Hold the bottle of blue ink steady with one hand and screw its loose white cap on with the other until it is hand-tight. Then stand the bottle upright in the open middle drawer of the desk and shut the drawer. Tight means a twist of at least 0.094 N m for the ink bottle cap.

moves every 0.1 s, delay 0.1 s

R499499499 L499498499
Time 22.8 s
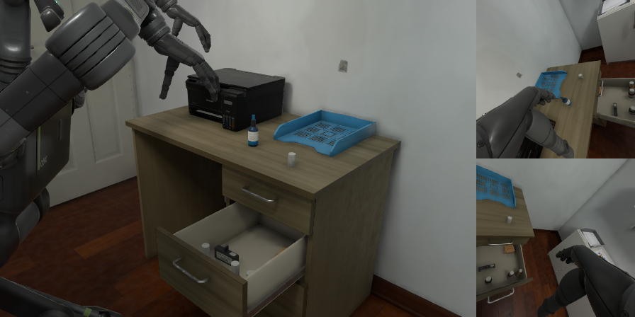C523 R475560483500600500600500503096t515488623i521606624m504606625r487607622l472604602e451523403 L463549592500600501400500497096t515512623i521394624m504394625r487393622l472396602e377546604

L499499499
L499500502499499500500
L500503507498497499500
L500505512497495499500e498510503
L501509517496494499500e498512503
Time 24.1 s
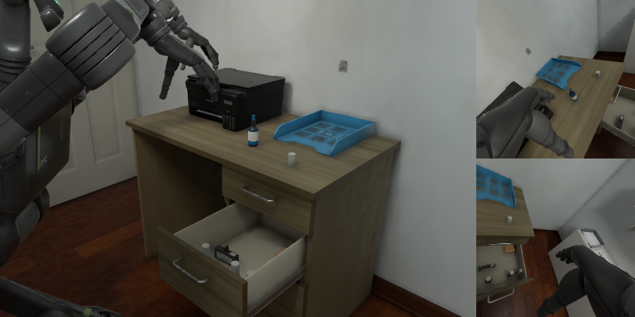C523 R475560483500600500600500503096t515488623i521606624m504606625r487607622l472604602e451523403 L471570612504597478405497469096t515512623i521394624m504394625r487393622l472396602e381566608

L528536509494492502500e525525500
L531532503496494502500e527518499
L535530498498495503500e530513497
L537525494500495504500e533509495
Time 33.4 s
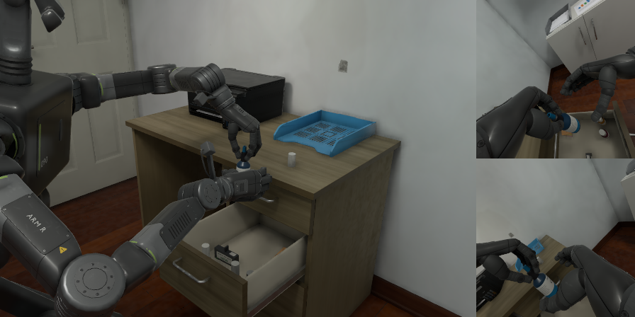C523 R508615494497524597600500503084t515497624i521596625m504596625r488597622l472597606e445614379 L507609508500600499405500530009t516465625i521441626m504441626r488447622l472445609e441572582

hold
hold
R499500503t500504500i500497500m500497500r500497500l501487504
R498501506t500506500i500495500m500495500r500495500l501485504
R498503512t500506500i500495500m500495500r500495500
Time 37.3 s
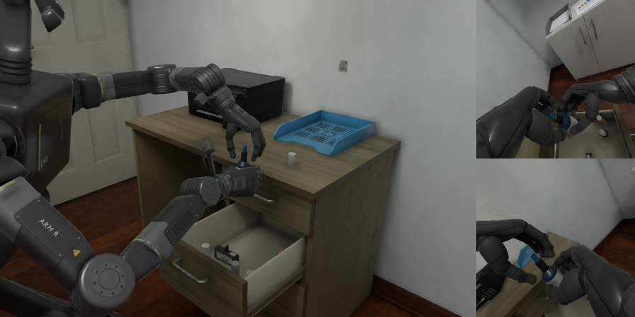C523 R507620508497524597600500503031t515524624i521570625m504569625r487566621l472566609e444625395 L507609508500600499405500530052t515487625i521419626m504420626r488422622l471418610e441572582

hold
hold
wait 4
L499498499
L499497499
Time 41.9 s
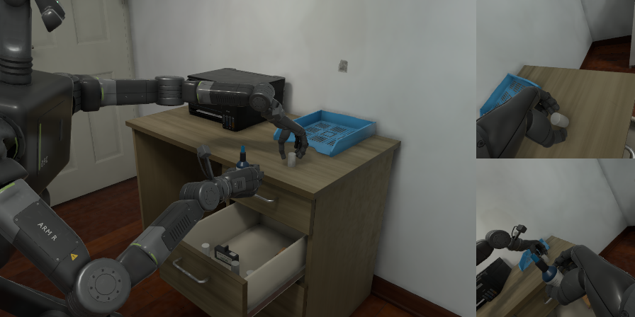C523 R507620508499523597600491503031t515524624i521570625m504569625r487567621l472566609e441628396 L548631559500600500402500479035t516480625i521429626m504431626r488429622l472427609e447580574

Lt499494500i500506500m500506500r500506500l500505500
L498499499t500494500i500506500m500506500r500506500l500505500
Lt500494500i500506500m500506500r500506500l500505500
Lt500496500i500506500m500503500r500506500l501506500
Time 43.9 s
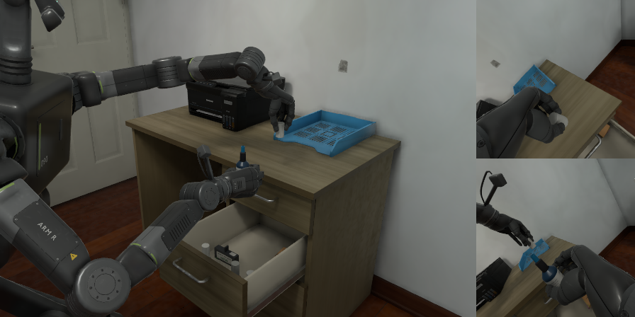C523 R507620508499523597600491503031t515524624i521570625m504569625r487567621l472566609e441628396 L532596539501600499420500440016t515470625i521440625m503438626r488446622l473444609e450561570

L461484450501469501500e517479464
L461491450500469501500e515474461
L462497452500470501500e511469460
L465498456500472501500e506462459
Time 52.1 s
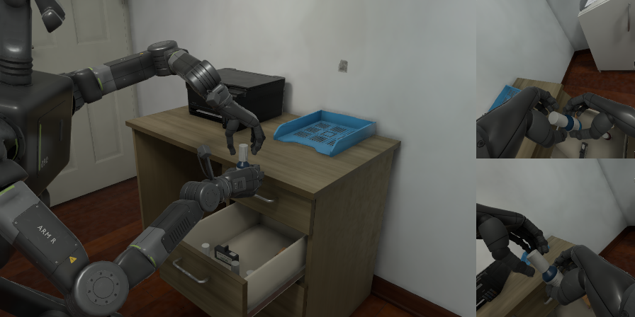C523 R507620508499523597600491503031t515524624i520571625m504569625r487567621l472566609e440630398 L507605508499600502404500470042t515482625i521425625m504424625r488424622l472422610e448553571

L499498499501448500500
L499499499501457500500e518494461
L498500500501469501500e511494472
L499498500501484501500
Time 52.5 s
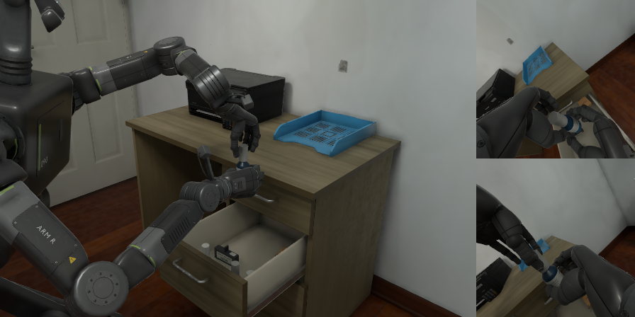C523 R507620508499523597600491503031t515524624i520571625m504569625r487567621l472566609e439630398 L508605508498600502438501422042t515482625i521425625m504424625r488424622l472422610e455549556

L498498500500494500500
L498499500500499500500
hold
Rt500523493i500487497m501492497 Lt500496499i500501500m500501500r500502500
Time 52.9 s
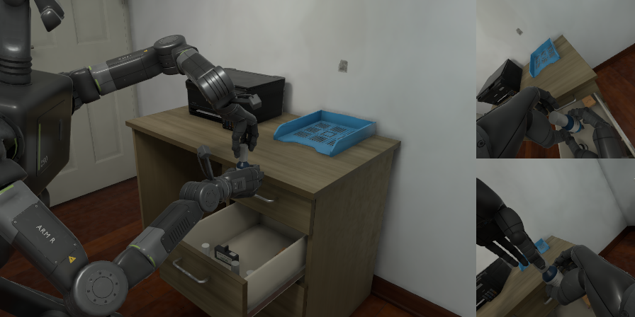C523 R507620508499523597600491503031t515524624i520571625m504569625r487567621l472566609e439630398 L507605508498600502442501419042t515482625i521425625m504424625r488424622l472422610e455548555

Rt502533488i500482495m501489496r501496499 Lt500493499i500504500m500505500r500506500l500503500
Rt502534487i500481495 L500498499501500498500t500494500e499493497
Rt502534487i499480495m500488496l500499500 Li500504500m500505500r500506500l500504500
Lt500497500i500504500m500505500r500506500l500504500
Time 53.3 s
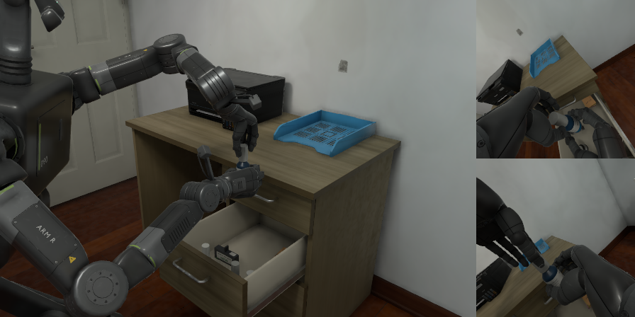C523 R507620508499523597600491503030t515525624i521570625m504569625r488567621l472566609e439630397 L508605508500600503442502419031t515476624i521429625m504429625r488430622l472425610e455547554

Rr500495499 Lt500496500i500504500m500505500r500506500l500504500
Ri500480494 L499499500t500496500i500504500m500505500r500506500l500504500
Lt500496500i500504500m500505500r500506500l500505500
Lt500496500i500504500m500505500r500506500l500506500
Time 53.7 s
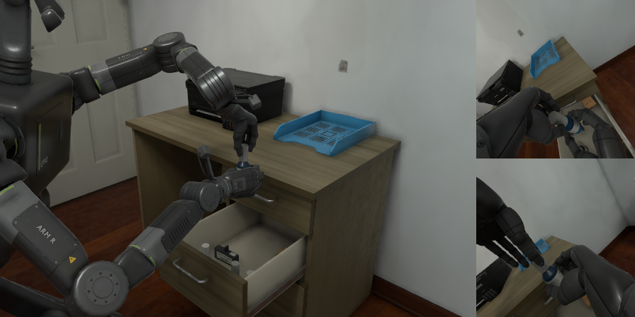C523 R507620508499523597600491503030t515525624i520570626m504569625r487566622l472565609e439630397 L508605508500600503442502419022t515472624i521434625m504435625r488438622l472431610e455547554

Lt500501500i500504500m499500500r500506500l500506500
Li500504500m500499500r500506499l500506500
Li500504500r500506499l501506500
Lt500495499i500501499m500502499r500499500l501503500
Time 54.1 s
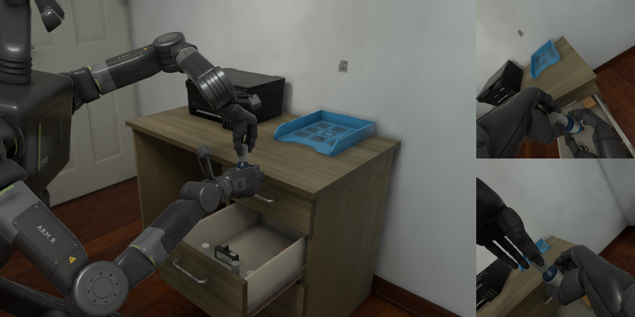C523 R507620508499523597600491503030t514525624i520570626m504569625r487566622l472565609e439630397 L508605508500600503442502419021t515473625i521438625m504435626r488445621l472439610e455547555

Lt501485496i499505498m500505498
Lt501482495i499507497m500505498r500496500
Lt501482494i499509497m500506498
L499499500501504500500t502478492i500513496m501508497
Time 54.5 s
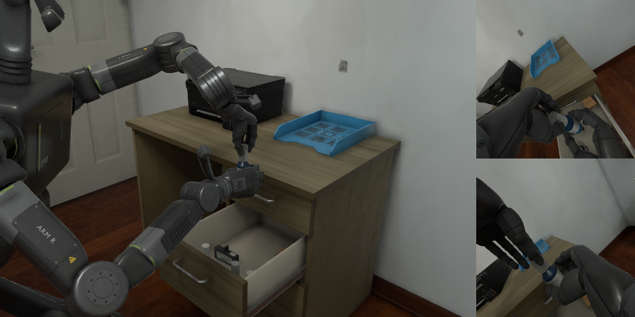C523 R507620508499523597600491503030t514525624i520570626m504569625r487566622l472565609e439630398 L508605508500600503442502419017t516469624i521438625m504436625r488442621l473440610e455547555

L499499499500514500500
L498498499500526501500t501478492m501509497
L498498500499537501500t501477492e485500531
L498499500499544501500t501476491i498514495m500510496r500501500l500501500
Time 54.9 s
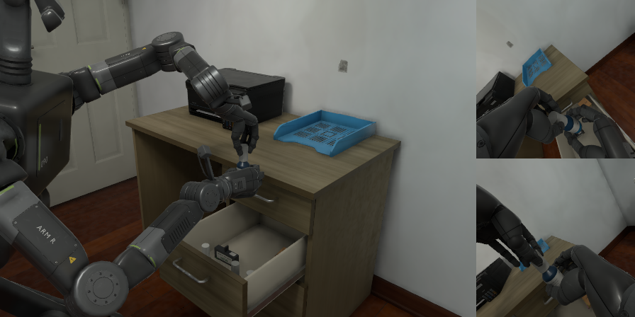C523 R507620508499523597600491503030t515525624i520570626m504569625r487566622l472565609e439630398 L508605508499600503420502440016t516468624i522438625m504436625r488442621l473440610e451547562

L498499500499547501500t501474490i498515494m500511496
L498500499499548501500t502471488i499517493m500512495e478510538
L498499499499548501500t502469486i499518493m501512495
L498498499498548501500i499518493
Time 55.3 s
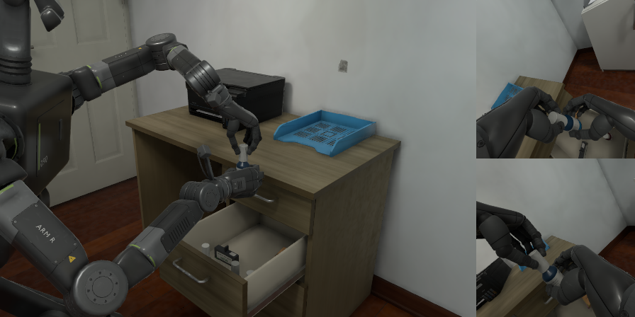C523 R507620508499523597600491503030t515525624i520570626m504569625r487566622l472565609e439630398 L507605508500600503400500501015t516468624i521439625m503437625r488443621l473441610e443550576

L498498500498548501500
L498499501498546501500e489514516
L498499500499542501500
L499499499499539501500
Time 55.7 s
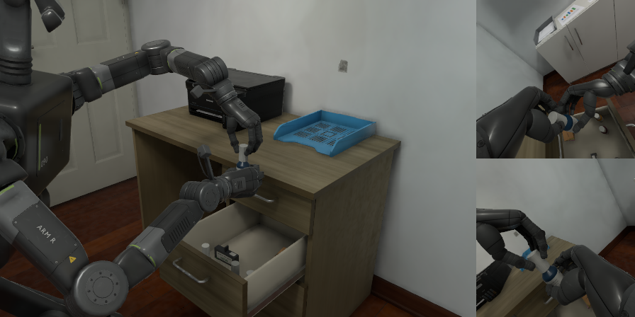C523 R507620508499523597600491503030t515524624i520570626m504569625r487566622l472565609e439630398 L506605508500600502419499559015t518467624i520438625m504437625r488443621l473441610e438555583

L499499499499536501500t499470487
L498499500499532501500
L498498500499529500500
L498498500500524500500t495471487i500520492
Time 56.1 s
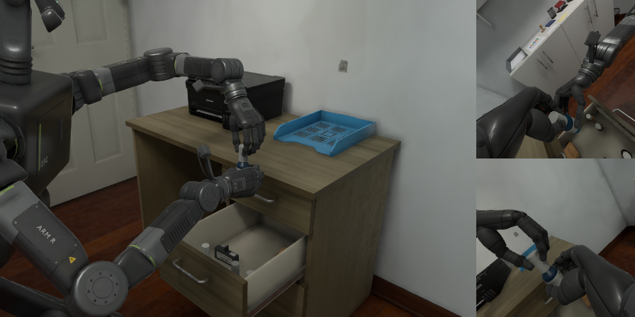C523 R507620508500523597600491503030t515524624i520570625m504568625r487566621l472565609e439630398 L506605508499600501452499588014t521467623i520437625m503438625r488443621l473441610e440561582

L498498499500519500500
L498499499500513500500e507502493
L499499499t493472487
hold
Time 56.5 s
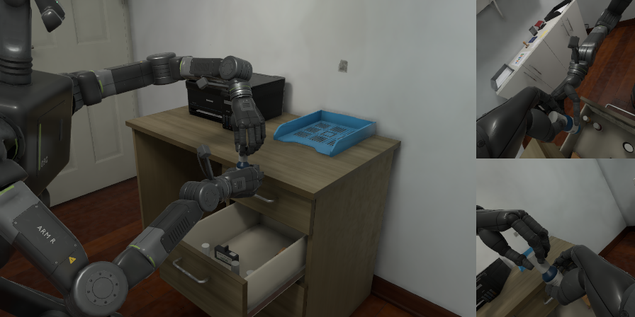C523 R507620508500523597600491502030t516524624i520570626m504568625r488565621l472565609e439630398 L506605508499600501470499595011t520465623i521441624m503437625r488443621l473441610e442563581

Lt493473487i499514494m501513494
Lt495475489i499509497m502516493
Lt497479491i499507497m502514494
Lt498491497i500503499m501506498
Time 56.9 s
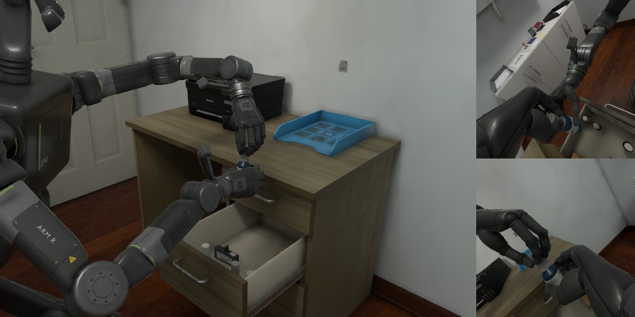C523 R507620508499523597600492503030t517525624i520571626m503568625r488565621l472565609e439630398 L506605508499600501470499595008t517463623i521445623m504435626r488443621l473441610e442563581

Lt500501500i500499500m499500500
Lt501502500i501497501m499499500r500499500l500499500
Rt498533487i500478493m501489496 Lt500502500i500496501m499499500r500498500l500497500
Lt500502500m500498500r500497500l500496500
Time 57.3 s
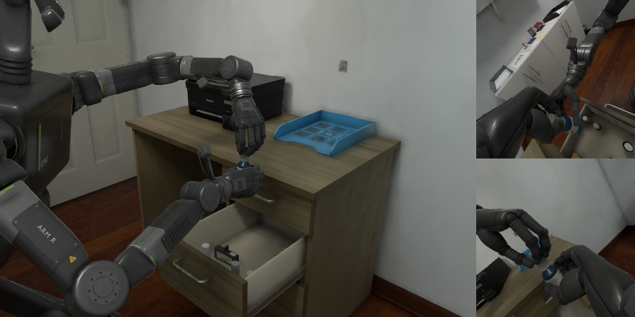C523 R507620508499523597600492503030t517525624i520571626m503569625r488565621l472565609e439630398 L506605508499600501470499595012t518465623i521444623m503433626r487442621l473440610e442563580

Lt499505500i500494500m500496499r500494500l500494500
Lt498514501i500485501m500491499r500487500l500486500
Lt497517501i500481501m501493499r500490500l500487500
Lt497511501i500484501m501496500r500490500
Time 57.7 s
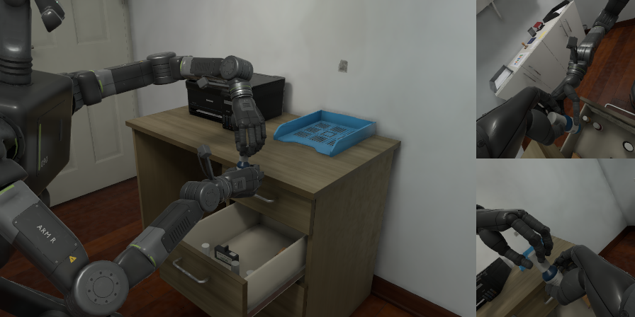C523 R507620508499523597600491503030t515525624i520570625m504569625r487566621l472565609e439630398 L506605509499600501470499595035t517477624i521429624m503426625r487430622l473427610e442563580

Rt499534487i500480494 Lt498504501i500495501
Li500501501
Lt500499500m500501500
Lt500499500i500502500
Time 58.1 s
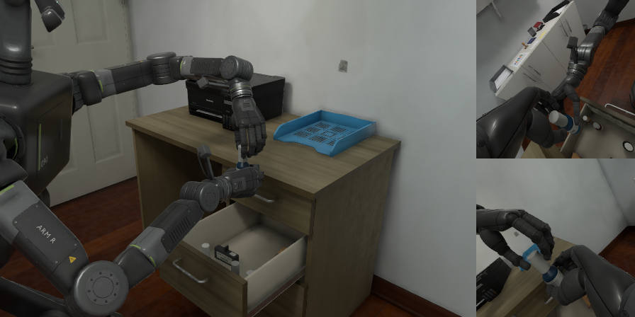C523 R507620508499523597600491503030t513524624i521570625m504569625r487567622l472565609e439630397 L506605508499600501470499595041t515482624i521425625m504425625r487425622l473424610e442563580

hold
L500498499500492500500
L502498499500482500500
L503498500500469500500
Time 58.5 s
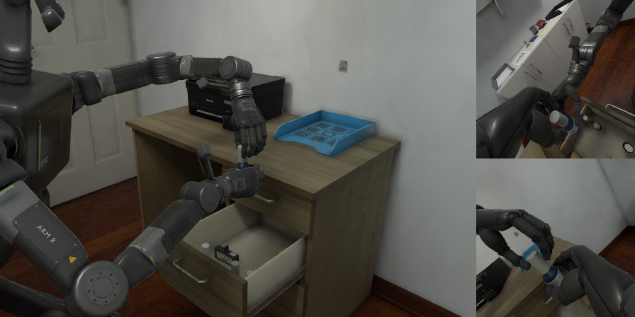C523 R507620508499523597600491503030t513524624i521569625m504569625r487567622l472565609e439630397 L507605508499600501460499592040t515481624i521425625m504426625r487425622l473424610e441562581

Rt503534487 L503499500501460500500e491482506
L502499499500460500500
L501498498500467500500
L500498499500478500500
